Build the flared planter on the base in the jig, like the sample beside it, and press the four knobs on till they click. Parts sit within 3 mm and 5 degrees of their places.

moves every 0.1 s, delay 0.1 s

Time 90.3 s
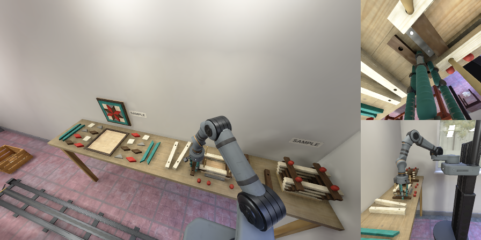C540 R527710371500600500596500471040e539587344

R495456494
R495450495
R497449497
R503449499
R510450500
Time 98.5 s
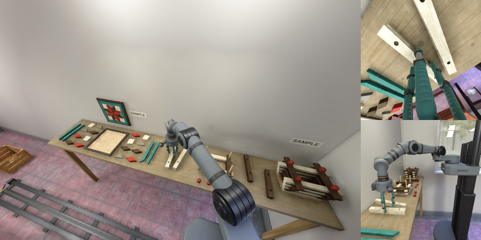C540 R484707398500600500596500473058e510610351

R500502500500500500460
R500500500500500500460
R500500500500500500490
R500500500500500500490
R500500500500500500490
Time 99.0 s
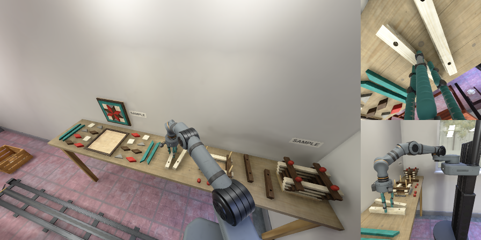C540 R484708398500600500596500473041e510611351

hold
hold
R500492500
R503482500500501500500
R513471497500507500500
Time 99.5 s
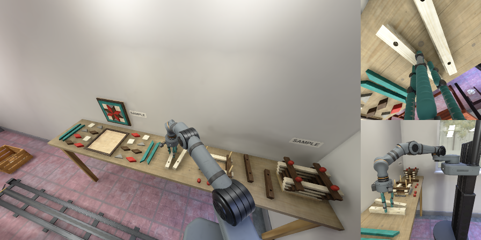C540 R484707398500600500596500473040e510610350

R525462493500514500500
R536458490499519500500
R543459488499523500500
R547462487499526500500
R549464486499527500500
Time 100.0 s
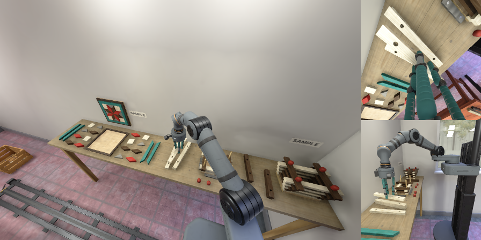C540 R499688394500600501585501448040e522587347

R551467486498528500500
R552469485498528500500
R553471485499529499500
R554474485499530499500
R556478485499531500500e538482482
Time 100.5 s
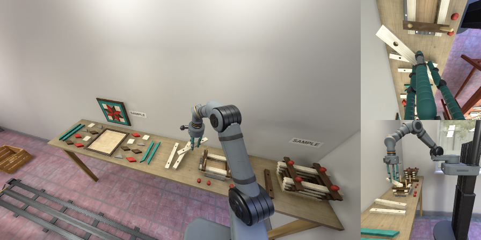C540 R526670387500600501547501412040e543568337

R557482485499531500500e538485482
R556489485499530500500
R552497485499529500500
R541505488499523499500
R531510492499517499500
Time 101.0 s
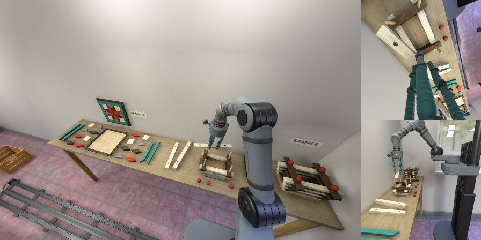C540 R556662379499600500492500400040e562560328

R520510496500511499500
R511508497500506499500
R504505498
R501503499500500500500
R500502500
